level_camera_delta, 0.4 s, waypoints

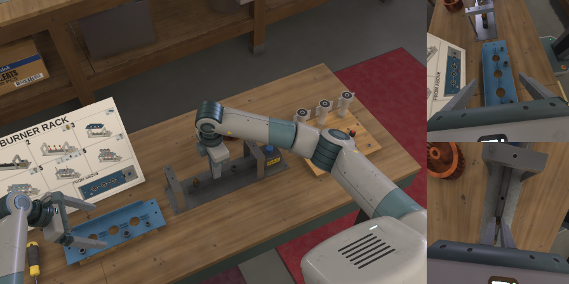R -63 1098 747, 0 100 0, 45 0 -89, 13. L -405 1081 563, 52 83 23, 40 0 -92, 120. Base. Camera 1162, -5 78 62, 100 6 0

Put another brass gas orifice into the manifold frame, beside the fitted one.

R501501500500500500515 L500500500 B500500500
